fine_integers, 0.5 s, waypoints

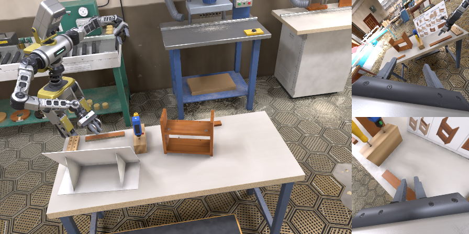R 524 -328 83, 70 -13 -70, -24 -97 -6, 20. L 451 269 415, 58 -73 -36, -71 -23 -67, 70. Base. Camera 1490 -1385 1194, -31 73 -62, 94 34 -7
52392,-32840,8307,28420,-3772,11971,2015,45142,26876,41545,16803,-19067,17448,6980,0,0,0

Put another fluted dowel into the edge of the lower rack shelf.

38242,-44770,8337,29501,5266,13372,2015,45142,26898,41533,16817,-19073,17441,6980,8,-1,0
